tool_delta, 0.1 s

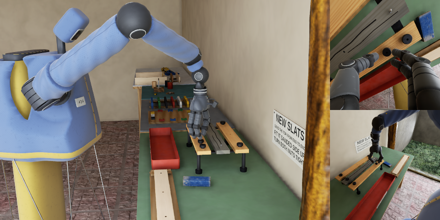R 148 488 1605, 0 100 1, -60 1 -80, 32, tips 0 -28 177, 15 27 178, -15 27 178. Base. Camera 650, -1 23 97, 100 3 0

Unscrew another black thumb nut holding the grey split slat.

R491479493500499533500t500500500i500500500m500500500 B500500500
